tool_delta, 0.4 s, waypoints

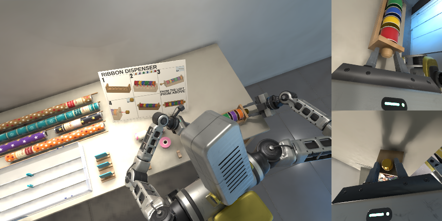R 384 1083 527, -64 76 7, 34 37 -87, 41. L 102 1084 427, 78 62 -1, 32 -42 -85, 41. Base. Camera 1145, -3 90 44, 100 4 0

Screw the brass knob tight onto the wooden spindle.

R501502501549501467479 L500499500453500450479
